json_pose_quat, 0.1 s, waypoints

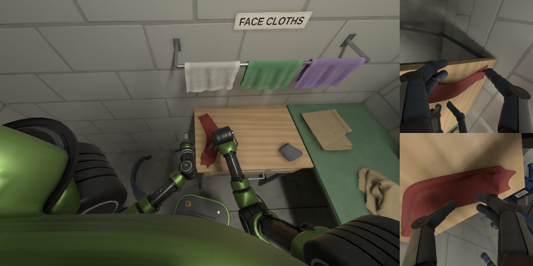R 469 26 859, -7 24 -97, -97 22 13, 36, tips 0 -27 146, 12 26 147, -12 26 146. L 441 169 883, 63 15 -76, 67 39 63, 69, tips 0 44 146, 12 -43 147, -12 -43 146. Base. Head 14 60. Camera 96 17 1637, 49 12 -87, 24 -97 0
{"right": {"position": [0.469, 0.026, 0.859], "rotation": [0.045, -0.615, 0.778, 0.117], "gripper": 0.036, "thumb": [0.000, -0.027, 0.146], "index": [0.012, 0.026, 0.147], "middle": [-0.012, 0.026, 0.146]}, "left": {"position": [0.441, 0.169, 0.883], "rotation": [0.243, 0.497, 0.797, 0.245], "gripper": 0.069, "thumb": [0.000, 0.044, 0.146], "index": [0.012, -0.043, 0.147], "middle": [-0.012, -0.043, 0.146]}, "base": [0.000, 0.000, 0.000], "head": [0.243, 1.046]}

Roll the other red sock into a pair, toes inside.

{"right": {"position": [0.481, 0.027, 0.853], "rotation": [0.039, -0.618, 0.780, 0.093]}, "left": {"position": [0.361, 0.119, 0.883], "rotation": [0.312, 0.550, 0.700, 0.331], "gripper": 0.070}, "head": [0.248, 1.047]}
